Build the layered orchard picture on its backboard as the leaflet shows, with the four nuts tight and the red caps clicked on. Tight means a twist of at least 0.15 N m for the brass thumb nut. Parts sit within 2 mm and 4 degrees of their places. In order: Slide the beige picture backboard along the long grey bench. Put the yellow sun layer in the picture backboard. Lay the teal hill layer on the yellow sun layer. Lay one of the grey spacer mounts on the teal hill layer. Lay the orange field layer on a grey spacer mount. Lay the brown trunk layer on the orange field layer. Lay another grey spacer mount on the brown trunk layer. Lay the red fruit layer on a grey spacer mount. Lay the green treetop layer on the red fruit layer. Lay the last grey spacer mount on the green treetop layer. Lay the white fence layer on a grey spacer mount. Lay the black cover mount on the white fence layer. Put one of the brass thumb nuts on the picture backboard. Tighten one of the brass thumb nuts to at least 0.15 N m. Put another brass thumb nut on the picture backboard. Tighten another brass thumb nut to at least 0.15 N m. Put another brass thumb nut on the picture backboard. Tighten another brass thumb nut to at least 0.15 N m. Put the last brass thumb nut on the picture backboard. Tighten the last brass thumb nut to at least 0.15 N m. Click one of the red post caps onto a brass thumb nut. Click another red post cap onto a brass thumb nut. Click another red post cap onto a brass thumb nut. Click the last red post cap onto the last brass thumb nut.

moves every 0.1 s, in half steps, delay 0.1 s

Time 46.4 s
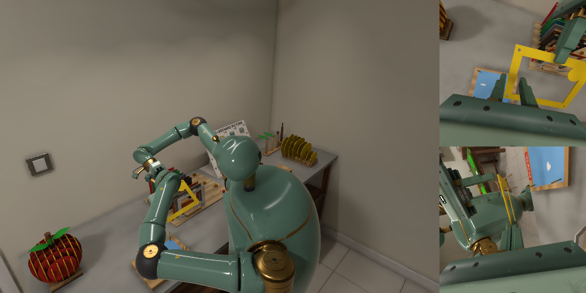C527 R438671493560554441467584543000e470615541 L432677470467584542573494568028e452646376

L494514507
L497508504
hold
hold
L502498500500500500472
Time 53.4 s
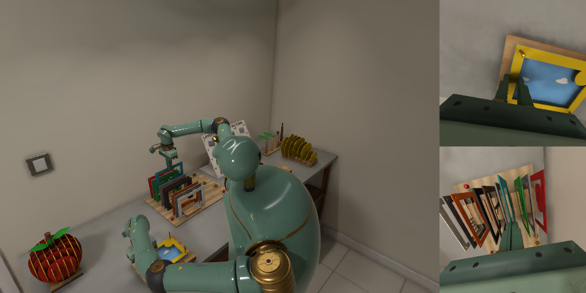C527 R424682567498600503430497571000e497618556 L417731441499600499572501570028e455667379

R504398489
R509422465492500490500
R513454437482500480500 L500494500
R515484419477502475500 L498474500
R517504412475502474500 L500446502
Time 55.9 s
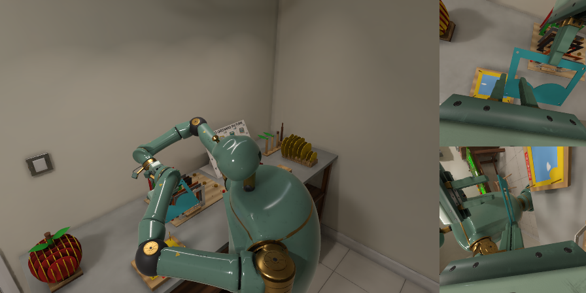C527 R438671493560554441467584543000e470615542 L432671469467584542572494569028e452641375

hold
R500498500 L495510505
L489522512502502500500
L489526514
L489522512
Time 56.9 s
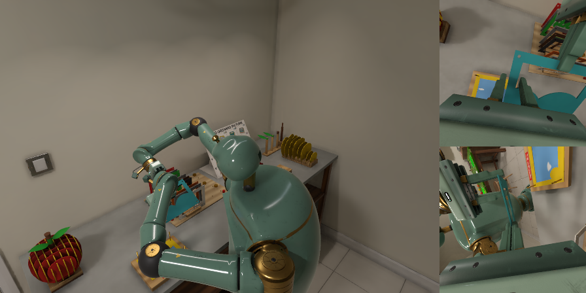C527 R438671493560553441467584542000e470615542 L429679473467584543573494568028e452647378

L500498498500500500472
hold
hold
hold
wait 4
R502500498502500500518
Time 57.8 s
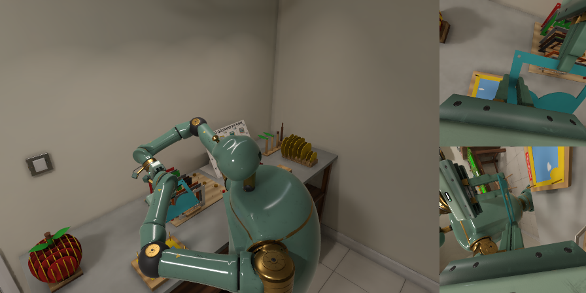C527 R438671493560553441467584542000e470615542 L429678473467584543573494568017e452647378

hold
R502498500
hold
R498496502
R487486514
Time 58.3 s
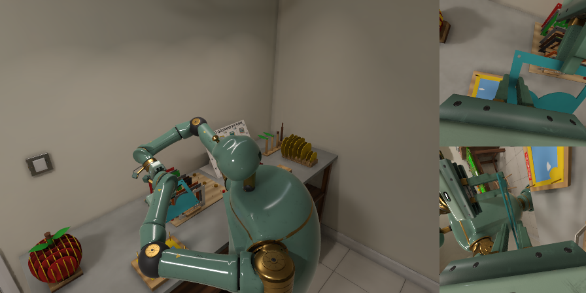C527 R437671493560554441467584543019e470615542 L429678473467584543573494568017e452647378

R476476528 L500502498
R480482545507500508500 L494516482493500494500
R492494556515498515500 L483534464484500488500
R509506555520498523500 L478548448477500483500
R522518550523498525500 L474556439474500480500
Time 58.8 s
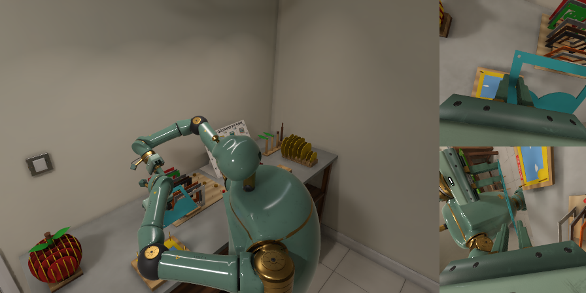C527 R434668504556563446460578549019e471613542 L426684467472589536573495569017e452648377

R527522547525496526500 L473558435472500478500
R527522547525496526500 L473558435472500478500
R527524549525498526500 L473558435472500478500
R527522549525498526500 L472560437472500480500
R525522546524498523500 L478568448477500485500
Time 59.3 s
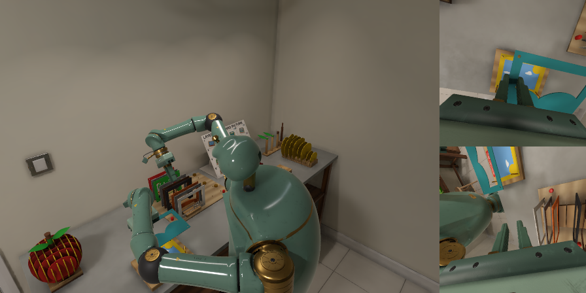C527 R441675519536587465441550564019e491614552 L417702448494599508572498569017e452651378

R525522546524498523500 L485574462484500488500
R525520548525496526500 L492558480491500494500
R527518549525496526500e567500510 L499536494
R527520549526498524500 L500518498
R525526546526498524500 L500506500
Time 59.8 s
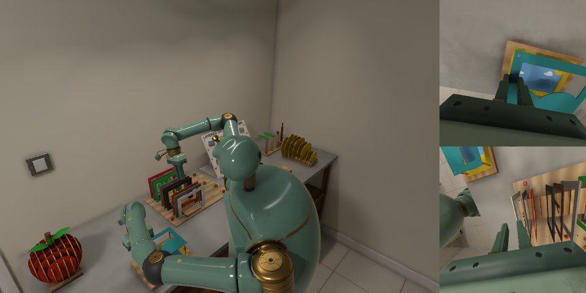C527 R447680530516597484432522570019e506615556 L415716443500600500572500569017e453658380

R522540541522498521500 L500502500
R519552535517498518500
R512548521510500510500
R505534507
R500518500
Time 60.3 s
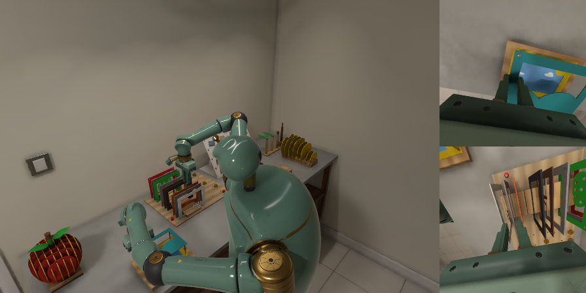C527 R451692539501600499430501571019e518614556 L415716443500600501572500569017e453658381

R500506498
hold
hold
hold
R502516498502498500497 L502504498
R504534499 L503510496
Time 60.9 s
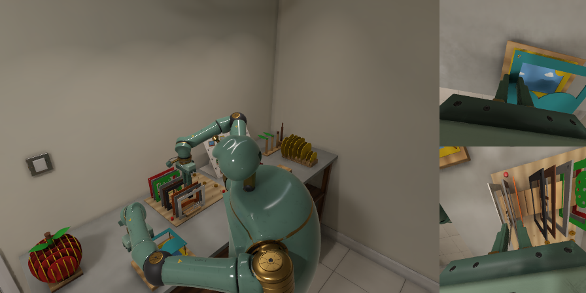C527 R451694539501600499430501571019e517615556 L415716443500600501572500569017e453658381

R502540498500500502500 L502512498
R502538498500500502500 L502510500502500498500
R502534498 L502508500
R502528500 L500506498
R500516500 L500508498
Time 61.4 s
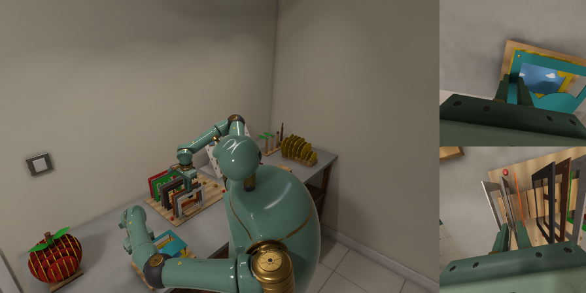C527 R452704539500600500429500570016e515619558 L415719442500600502572499569017e453660380

R500506500 L502508500
L502504500
hold
R500498500500500500485
hold
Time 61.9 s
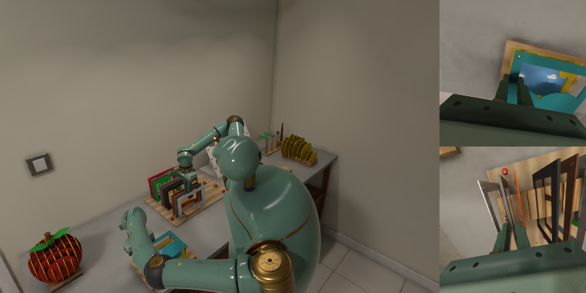C527 R452706539500600500429500570016e514620558 L415721442500600502572499569017e454661380

hold
hold
hold
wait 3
R502480498 L500514498
R502458498 L500528498500500502500
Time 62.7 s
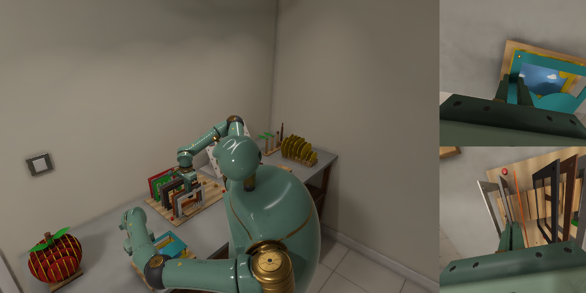C527 R452705539500600500429500570003e514619558 L415722442500600501572499569017e454662380

R500438498 L502532500
R500424500e523478488 L500530500
R500412500 L500528498
R500402500 L500524498500500500511
R502396498 L502514498
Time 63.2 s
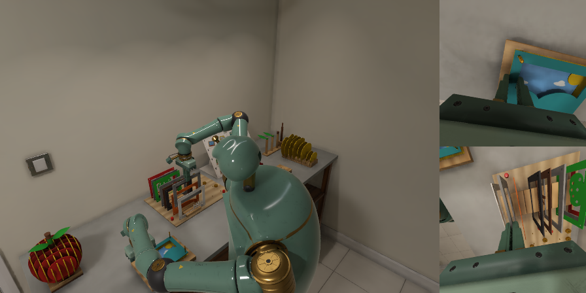C527 R452686539500600500429500570003e519613555 L415730442500600501572499569017e455666381

R501400496 L502504500
R495418483493500492500
R491442467485500485500 L500494500
R487476454480502477500 L498474500
R485502446477502475500 L500448500
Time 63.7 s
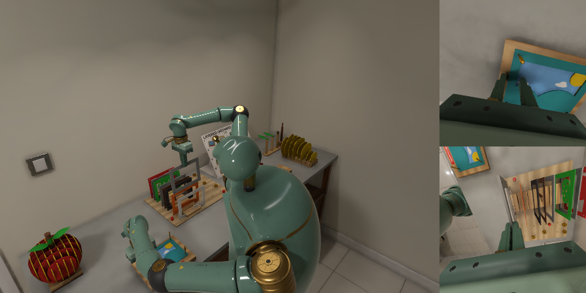C527 R450664532510599491430513570003e515604550 L415728442499600501572499569028e455666381

R486512442475502474500 L504424501
R486512442475502474500 L507406508504500503500
R484512441475504474500 L517404524512500509500
R483512443475504474500 L530412541519500514500
R483512443475504474500 L537416549525500519500
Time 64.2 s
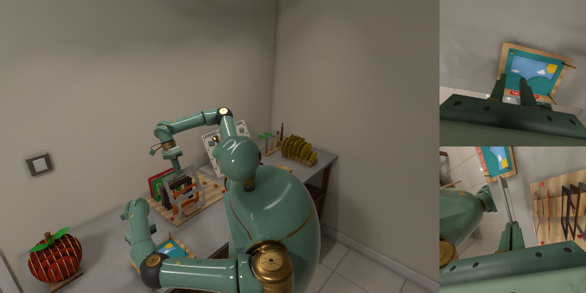C527 R446667518532590471438543566003e500607551 L418707446494600508572499569028e452656377

R483510443475504474500 L538416553526498520500
R483510443475502474500 L540416553526498520500
R483510443475502474500 L540416553526500520500
R483508443475504474500 L538416553527500518500
R483508445474504476500 L535422548525500517500
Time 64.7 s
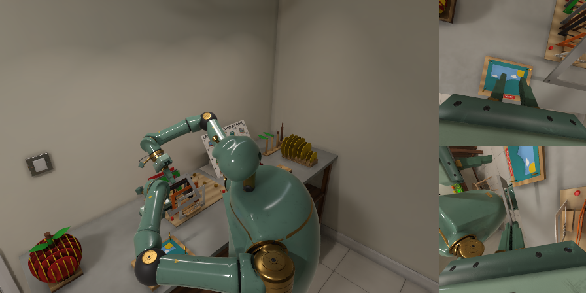C527 R440670501554568450456573552003e478611545 L429682462473590533572495569028e451645372

R485506454478504479500 L527442536518500514500
R489506465485504485500 L518462522512500509500
R494504480491502492500 L510480512
R500500492496502497500 L505492505
R500500498498502498500
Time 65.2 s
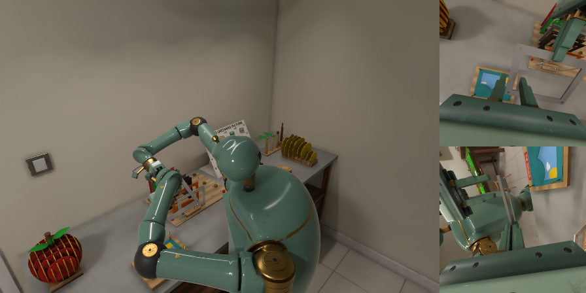C527 R438671493560554441466584543003e470615542 L434673468467584542572494569028e452641374

hold
hold
hold
hold
L495510505500502502500
L490522510
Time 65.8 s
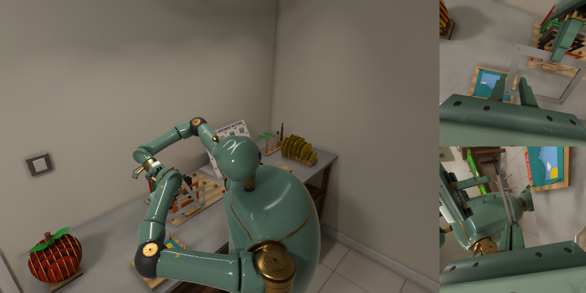C527 R438671493560554441467584543003e470615542 L434673468467584542572494569028e452642374

L489526512
R502498500 L489522512502500500500
L492518511
L494514507
L499508504
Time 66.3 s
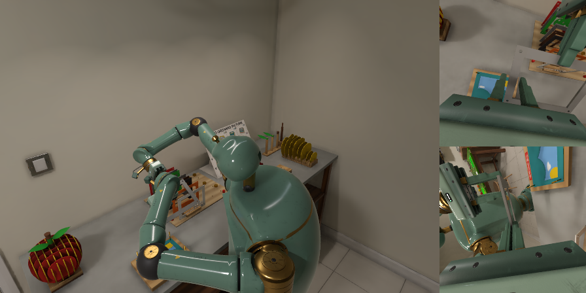C527 R438671493560554441467584543003e470615542 L430679471467584543573494568028e452647377

hold
hold
L500498498500500500472
hold
L500500500
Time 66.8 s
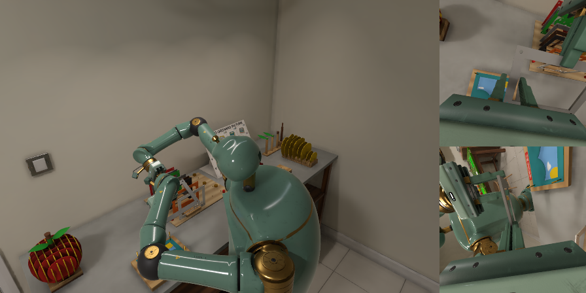C527 R438671493560554441467584543003e470615542 L430680472467584543573494568017e452647377

hold
hold
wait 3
R502498498500498500516
hold
hold
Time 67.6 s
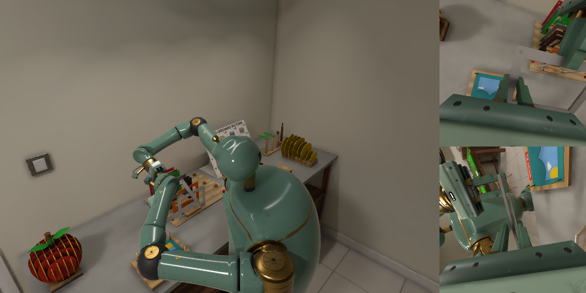C527 R438671493561554441467584543019e470615542 L430680472467584543573494568017e452647377

hold
R497498504
R485486515
R475476530502500502500 L501500496498500500500
R480482547508500510500 L492514480491500494500
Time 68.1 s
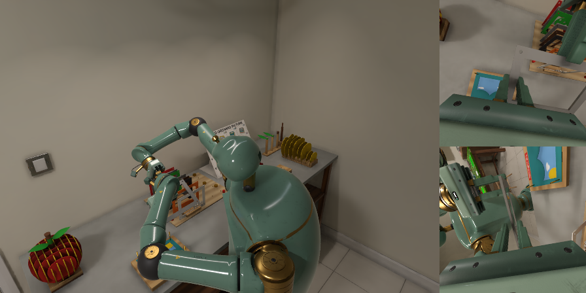C527 R435668496560554441466584543019e469614541 L430680471467584542573494568017e452647377

R490494557515498517500 L483532462484500488500
R504508558520498523500 L478546448479500483500
R518518553524498523500 L474552437474500480500
R522522552525498526500 L473554433472500478500
R522524552525496526500 L473554435472500478500
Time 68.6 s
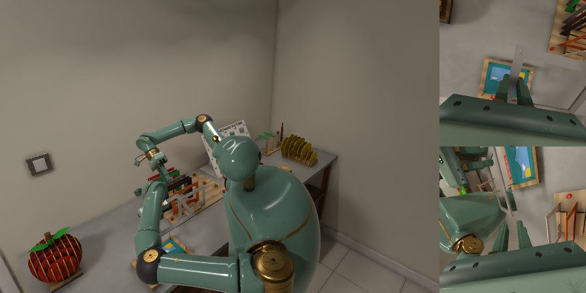C527 R435670510549573452452568555019e476612545 L424691459480594526572497569017e451648374

R522524552525496526500 L473556435472500480500
R521522554525498526500 L473558435474500480500
R521520554525498526500 L479566446477500483500
R522522552525496526500 L485570462482498488500
R520522551525496526500 L492558480
